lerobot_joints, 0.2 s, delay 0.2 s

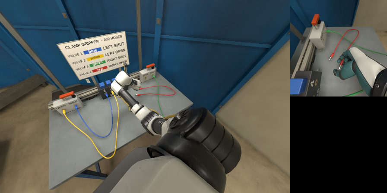R joints 25 14 82 -22 -97 130, 519 -451 119, 56 -12 -82, -55 -79 -26, 14, tips 15 27 124, 15 68 126, 6 44 74, -10 41 66, -22 39 60. Torso joints 438. Base. Head -48 49. Camera 44 -67 687, 44 -48 -76, -74 -67 0
{"j1.pos": 25.2, "j2.pos": 14.2, "j3.pos": 82.5, "j4.pos": -21.8, "j5.pos": -96.9, "j6.pos": 129.7, "grip.pos": 14, "thumb_x.pos": 15.2, "thumb_y.pos": 26.7, "thumb_z.pos": 124.2, "index_x.pos": 15.4, "index_y.pos": 67.5, "index_z.pos": 125.5, "middle_x.pos": 6.2, "middle_y.pos": 43.6, "middle_z.pos": 73.9, "ring_x.pos": -9.6, "ring_y.pos": 40.6, "ring_z.pos": 65.6, "little_x.pos": -21.6, "little_y.pos": 38.7, "little_z.pos": 59.5, "t1.pos": 437.9, "forward.pos": 0.0, "left.pos": 0.0, "turn_left.pos": 0.0, "pan.pos": -48.1, "tilt.pos": 49.0}

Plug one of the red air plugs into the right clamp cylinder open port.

{"j1.pos": 25.2, "j2.pos": 14.0, "j3.pos": 82.4, "j4.pos": -22.2, "j5.pos": -96.9, "j6.pos": 129.7, "grip.pos": 14, "thumb_x.pos": 15.2, "thumb_y.pos": 26.3, "thumb_z.pos": 124.4, "index_x.pos": 15.4, "index_y.pos": 67.4, "index_z.pos": 125.5, "middle_x.pos": 6.6, "middle_y.pos": 43.4, "middle_z.pos": 74.3, "ring_x.pos": -9.7, "ring_y.pos": 40.6, "ring_z.pos": 65.7, "little_x.pos": -21.3, "little_y.pos": 38.8, "little_z.pos": 59.1, "t1.pos": 437.9, "forward.pos": -4.5, "left.pos": -26.7, "turn_left.pos": -1.7, "pan.pos": -48.1, "tilt.pos": 49.0}
